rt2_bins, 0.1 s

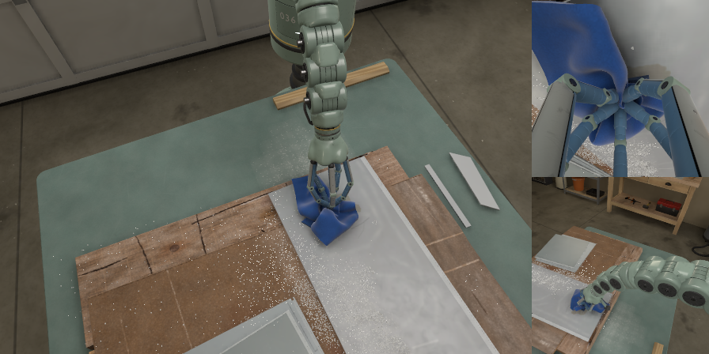R 630 344 69, 35 23 -91, 29 89 34, 7, tips 0 -10 191, 9 -3 190, 5 7 191, -7 9 192, -6 -2 191. Camera 1123 500 1011, -44 -31 -84, -47 88 -7

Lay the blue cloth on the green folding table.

0 129 142 128 129 127 128 170 128 128 128 128 128 128 128 128 128 128 128 128 128 128 128
